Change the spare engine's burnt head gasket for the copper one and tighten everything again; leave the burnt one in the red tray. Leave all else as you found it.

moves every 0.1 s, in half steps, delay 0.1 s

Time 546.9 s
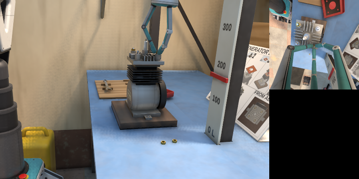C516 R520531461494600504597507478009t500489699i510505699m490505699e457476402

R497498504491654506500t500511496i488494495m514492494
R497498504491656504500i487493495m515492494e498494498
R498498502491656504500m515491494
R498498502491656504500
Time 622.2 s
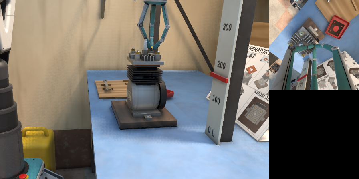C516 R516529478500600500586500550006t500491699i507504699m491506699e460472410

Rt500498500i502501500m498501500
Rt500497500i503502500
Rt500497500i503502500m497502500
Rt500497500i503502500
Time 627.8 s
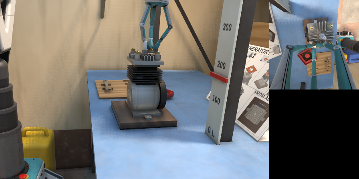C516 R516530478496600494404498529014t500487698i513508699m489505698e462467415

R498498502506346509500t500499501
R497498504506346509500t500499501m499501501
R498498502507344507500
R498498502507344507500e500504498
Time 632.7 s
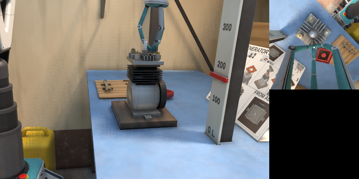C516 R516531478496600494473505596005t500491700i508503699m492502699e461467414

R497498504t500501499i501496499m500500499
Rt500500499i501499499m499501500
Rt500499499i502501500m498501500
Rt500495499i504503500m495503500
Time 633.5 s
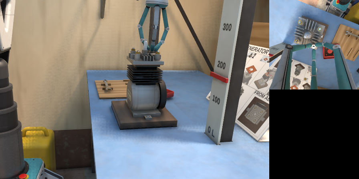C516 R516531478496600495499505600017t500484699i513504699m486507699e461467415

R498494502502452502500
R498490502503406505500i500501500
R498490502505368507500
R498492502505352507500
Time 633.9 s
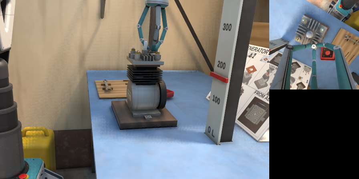C516 R516531478496600494478504597018t500484700i514507699m486507699e462467415

R497496504504346509500
R497496504504346509500
R498498502506346509500
R498498502506346509500
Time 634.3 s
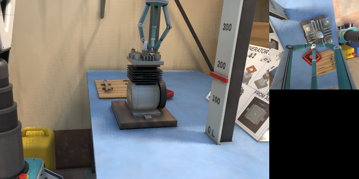C516 R516530478496600494413499549018t500484700i513508699m486508699e462468415

R498498502506344509500
R498496502507344507500e500502498
R496498501507344507500
R496496501507344507500
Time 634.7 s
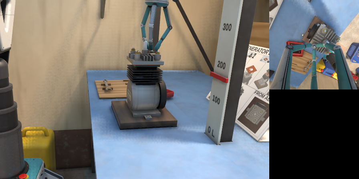C516 R516530478496600494407494465018t500484700i513508699m486508699e462469415

R498496502506344509500
R498498502504344509500
R497498504504346509500
R498498502506346509500
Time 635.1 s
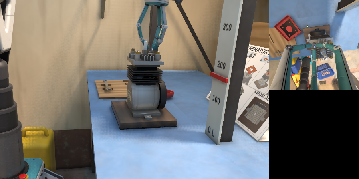C516 R516530478496600494468493406018t500484700i513508699m486508699e462470415

R498496502506346509500
R498498502506344509500
R498498502506344509500e498502498
R496498501506344509500
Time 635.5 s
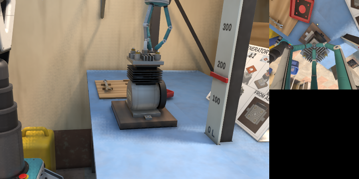C516 R516530478496600494551497414018t500484700i513508699m486507699e462471415

R498498502506344509500
R498498502504344509500t500503500i498499500m502499500
R498502502504346509500t500505500i497498500m504498500
R498506502505354507500t500505500i497498500m504498500
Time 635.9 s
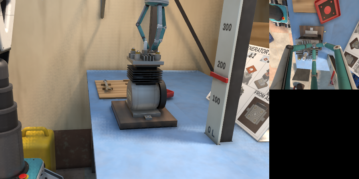C516 R516530478496600494599503484017t500485700i513507699m487507699e462471415

R495504503505394505500t500504500i497498500m504498500
R498502502504440503500t500504499i496498499m505498499
Rt500501500i499500500m502499500
Rt500503499i498499500m504498499
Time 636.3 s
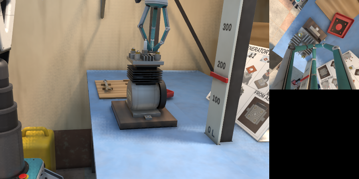C516 R516531478496600494588506548007t500491700i509505699m491505700e462472414

Rt500505498i496498498m506497497
Ri497498499m505497498
R497498504498526500500i497498499
R497498504497572495500
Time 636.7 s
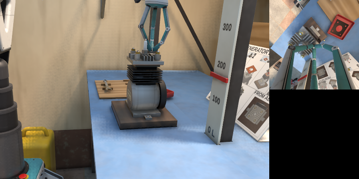C516 R516531478496600494586506550004t500491699i507504698m492505699e462472414

R497498504495614493500t500505499i497498499m506496498
R498498502494640491500e498496498
R498498502494650491500i497499499m506494498
R498498502494654491500i497500499m504493498
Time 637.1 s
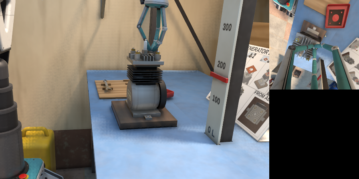C516 R516531478496600494600504502004t500492699i507503698m493506699e462472415

R496498501496656491500t500503499i497502500m502493498
R496498501496656491500i498503500m501494498
R496498501494656491500t500502500i499503501m501494499
R498498502494656491500t500501500i499502500m502498499e500496500
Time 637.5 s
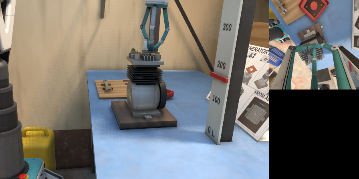C516 R516531478496600494566498425004t500493699i507503699m491505699e462471415

R498498502494656491500t500499500m503501500
R498500500494656491500i499502500
R498498500494654491500i499502500m502501500
R496498501494654491500
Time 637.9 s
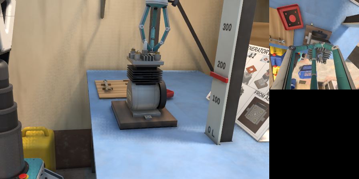C516 R516531478496600494485494401005t500492699i509503699m492504699e462470415

R496498501494656491500i499501500
R498498502494656491500t500501500i498499500e498492500
R498498502494656491500m501499499
R498498502494656491500t500502499i498498499m501499499
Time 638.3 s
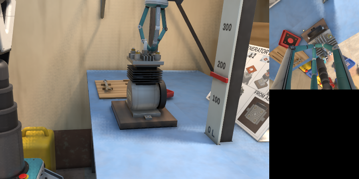C516 R516531478496600494415494448006t500491699i510505699m493505699e462470414

R495498503494656491500i498499499
R498498502494656491500i498500499
R496498501494654491500t500503499i497500499m501499500
R496498501494654491500t500506499i494498498m504497499
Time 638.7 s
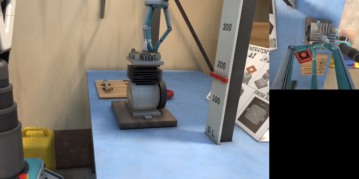C516 R516531478496600494405498532005t500491699i510504699m493504699e462469414

R496498501494654491500t500507498i493496497m506496498
R495498503494656491500i494496498
R495498503495630493500t500503499i497499499m502497499e500492502
R495498503497584495500t500499500i500501500m499499500
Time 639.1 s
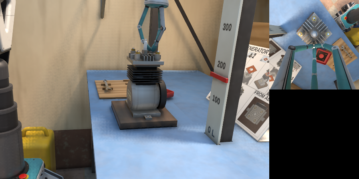C516 R516531478496600494463504593004t500491699i508502699m494505699e462468414

Rt500499500i501503500m498499500
Rt500499500i502503501m498500500
Rt500498500i503502501m497500500
Rt500497499i504502500m497501500
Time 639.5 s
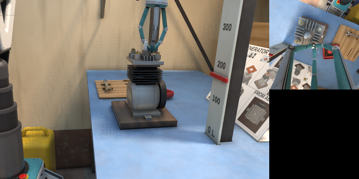C516 R516532478496600494498506600007t500489700i509504699m493506699e461467414

Rt500495500i504502500m494502501
Ri503502500
Rt500498500
hold
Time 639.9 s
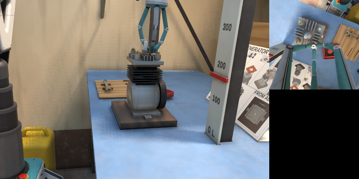C516 R516532478496600494499506600017t500484700i513507699m488507700e461467414

R498496502502474500500i500501500
R498492502503428505500
R498490502505384507500
R498490502504360509500
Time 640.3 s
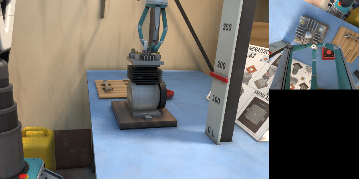C516 R516531478496600494486505599018t500484699i514508699m487508700e461467414

R499492504504350509500
R497494504506346509500
R497496504506344509500
R498498502507344507500
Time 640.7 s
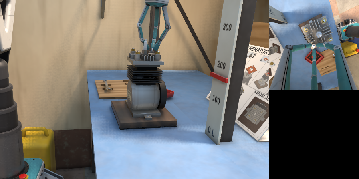C516 R516530478496600494419500558018t500484699i514508699m487508700e462468415

R498498502507344507500
R498498502507346507500
R498498502504346509500e500504500
R498498502504346509500
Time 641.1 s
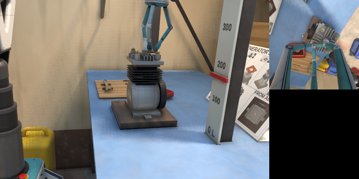C516 R516530478496600494403495475018t500484699i513508699m487508700e462469415

R498498502506344509500
R498496502506344509500
R498498502506344509500
R498498502506344509500
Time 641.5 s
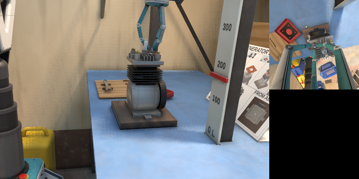C516 R516530478496600494457493410018t500484699i513508699m487508700e462470415

R496498501506344509500
R496498501506344509500e500504498
R496498501506346509500
R498496502507346507500
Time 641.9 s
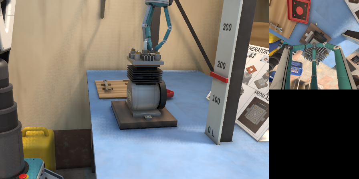C516 R516530478496600494542496409018t500484699i513508699m487508700e462471415

R498496502507346507500
R498498502506344509500
R498500502504344509500t500505500i496498500m505497500
R498504502504344509500
